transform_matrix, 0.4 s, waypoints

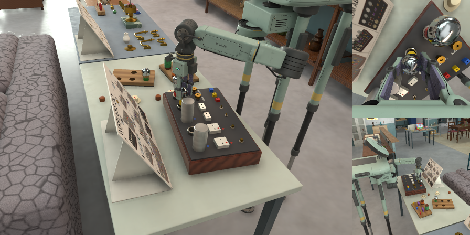R 595 142 144, 0 0 -100, -84 -55 0, 41. Base. Camera 960 1015 727, -29 -75 -60, -94 34 3
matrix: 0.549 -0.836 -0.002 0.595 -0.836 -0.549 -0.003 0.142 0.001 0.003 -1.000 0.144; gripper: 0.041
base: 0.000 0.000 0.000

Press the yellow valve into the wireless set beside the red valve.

matrix: 0.549 -0.836 -0.003 0.597 -0.836 -0.549 -0.002 0.142 0.000 0.004 -1.000 0.139; gripper: 0.031
